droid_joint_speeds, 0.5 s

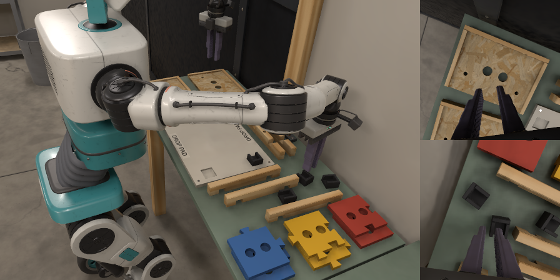R joints 102 44 -117 74 -76 75 -72, 555 -335 41, 1 0 -100, -99 -14 -1, 17. L joints 108 36 -112 65 -73 86 -131, 581 299 130, 0 0 -100, 41 -91 0, 26. Torso joints 318. Base. Camera -125 -842 707, 42 68 -60, 87 -50 5

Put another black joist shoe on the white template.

[0.00, 0.02, 0.00, 0.03, -0.01, -0.01, 0.03, 0.87, 0.00, 0.00, 0.00, 0.00, 0.00, 0.00, 0.00, 0.80, 0.000, 0.000, 0.000, 0.000]
